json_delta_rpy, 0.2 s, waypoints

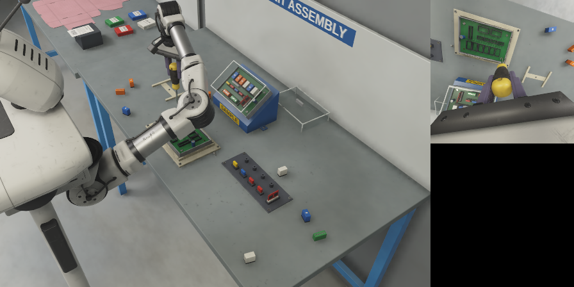R 681 277 220, 0 0 -100, -46 89 0, 31. Base. Camera 111 -853 1044, 40 62 -68, 83 -55 -1

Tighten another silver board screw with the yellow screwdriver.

{"arm": {"position": {"x": 8.5, "y": 0.3, "z": -1.0}, "rotation": {"roll": -0.3, "pitch": -0.4, "yaw": 17.0}, "grip": 0.20}, "base": {"forward": 0.1, "left": 0.0, "turn_left": 0.0}}
